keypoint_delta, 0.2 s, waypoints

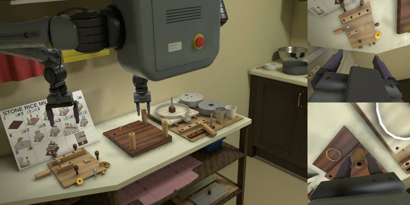R -101 673 1521, 0 100 0, 100 0 4, 46. L -409 505 1100, 0 100 0, 99 0 12, 94. Base. Camera 776, -2 37 93, 100 6 0

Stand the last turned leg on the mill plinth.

R507467498495499501507499499 L500500500 B500500500
